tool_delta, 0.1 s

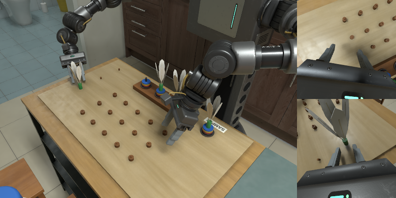R -320 612 869, 28 67 -69, -93 0 -37, 38. L 63 552 498, -42 91 -5, -13 0 99, 70. Base. Camera 648, 0 64 77, 100 0 0

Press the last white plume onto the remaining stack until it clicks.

R512500520500500500500 L500500500 B500500500
